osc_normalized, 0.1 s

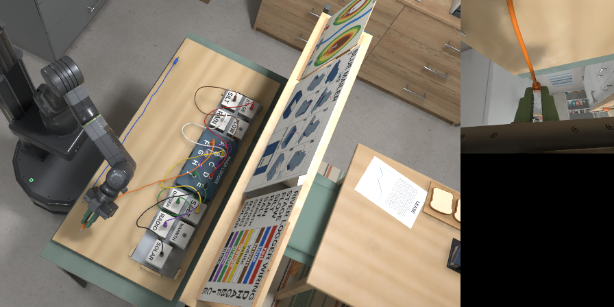R 459 -384 102, -22 -71 -67, 96 -29 0, 11. Base. Camera 859 -644 1667, -4 43 -90, 90 41 16

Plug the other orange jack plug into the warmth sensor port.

[0.055, 0.015, 0.084, 0.117, -0.044, -0.081, 1.00, 0.000, 0.000, 0.000]
